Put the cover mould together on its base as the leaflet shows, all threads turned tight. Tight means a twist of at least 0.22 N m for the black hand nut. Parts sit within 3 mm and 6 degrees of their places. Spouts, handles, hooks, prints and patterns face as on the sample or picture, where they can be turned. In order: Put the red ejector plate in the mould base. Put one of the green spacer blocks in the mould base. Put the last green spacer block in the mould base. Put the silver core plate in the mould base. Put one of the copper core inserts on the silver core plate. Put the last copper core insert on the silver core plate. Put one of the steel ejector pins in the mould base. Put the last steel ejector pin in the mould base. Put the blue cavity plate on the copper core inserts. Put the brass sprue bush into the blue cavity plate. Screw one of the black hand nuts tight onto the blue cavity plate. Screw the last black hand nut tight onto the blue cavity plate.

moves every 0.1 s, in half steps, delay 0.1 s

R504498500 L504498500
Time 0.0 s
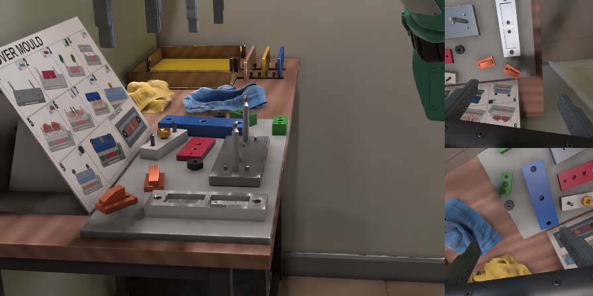C520 R490551592499600500458500409110e560510653 L467537473500600500458500409110e541490417

B502505500
B505518500
B510532500
B513541500
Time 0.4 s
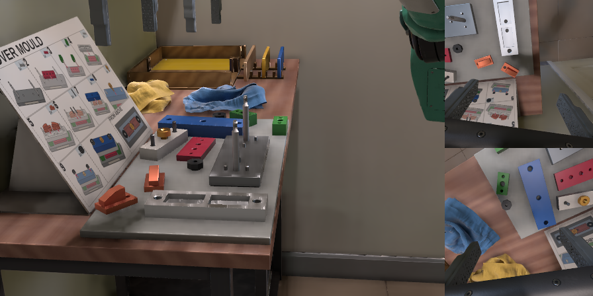C520 R488550589499600500458499409110e557510650 L465536471499600499458499409110e539490414

B512541500
B509531500
L511490507 B505515500
hold
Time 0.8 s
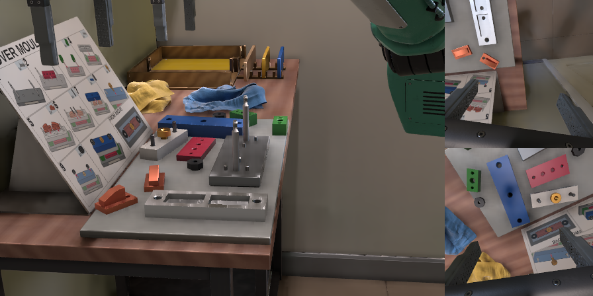C520 R475551574500600501458501409110e546510638 L451538455501600501458501409110e527491401

R511496513
hold
hold
hold
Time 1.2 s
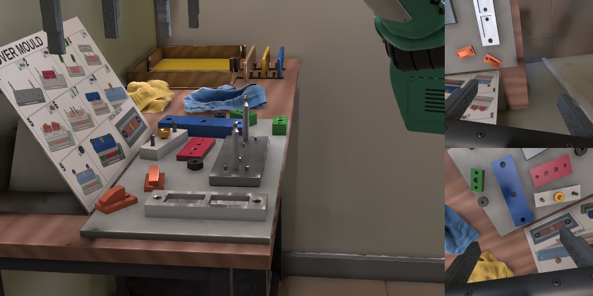C520 R477550577499600500458500409110e546510638 L453536459500600500458500409110e527490401

hold
hold
hold
hold
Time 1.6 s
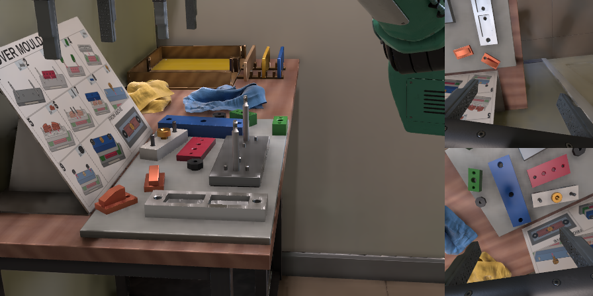C520 R476551576500600500458500409110e545510637 L453537457500600500458500409110e527490401

R503498494500508500500 L511506493500506500500
R506500487500518500494 L520516484500514500500
R511504475500532500500 L533532474500524500500
R514510463500546500483 L542546467500530500500
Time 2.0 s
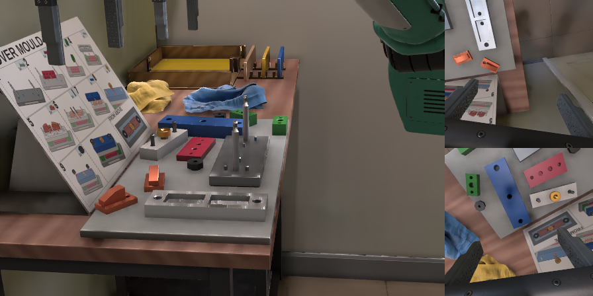C520 R477551574500600500449500414104e545509637 L455539455500600500452500413110e528493398

R518526452502562500500 L546560465500532500500
R518540446502570500481 L544566467500532500500
R513538457500556500500 L533550476500524500500
R509528475498536500500 L522530486498514500500
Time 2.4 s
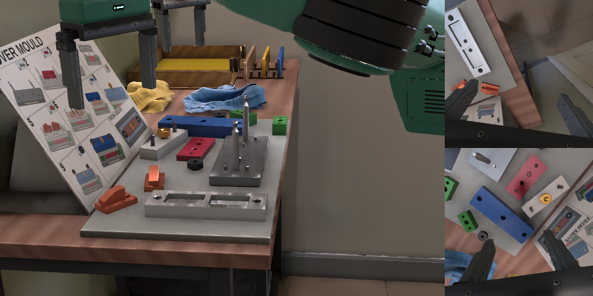C520 R480558563500600501416501445068e543509632 L464553448500600501432500427110e532516387

R508522487498526500500 L517518492498510500500
R510522487500524502500 L517516496498510500500
R508522481500524502500e497504494 L515518492500510500500e485582506
R508522481500524500500 L516520488500510500500e498560504
